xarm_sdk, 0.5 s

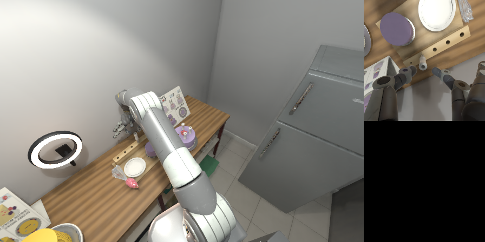R 771 76 193, 0 4 -100, 18 98 4, 37, tips 0 -31 176, 30 125 157, 0 29 178, -30 125 157. Base. Camera 11 116 962, 62 -35 -70, -50 -87 0
arm.set_servo_cartesian([770.6, 76.4, 193.4, 177.4, -0.3, 169.4])
arm.set_gripper_position(206)
arm.move_thumb(0.0, -31.2, 175.6)
arm.move_index(30.3, 124.6, 156.9)
arm.move_middle(0.0, 29.1, 178.0)
arm.move_ring(-30.3, 124.6, 156.9)
base.move(0.0, 0.0, 0.0)

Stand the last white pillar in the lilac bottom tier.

arm.set_servo_cartesian([770.2, 76.0, 177.3, 177.3, 0.0, 169.5])
arm.move_thumb(0.0, -31.3, 175.5)
arm.move_index(30.3, 124.5, 157.0)
arm.move_middle(0.0, 28.5, 177.3)
arm.move_ring(-30.3, 124.5, 157.0)
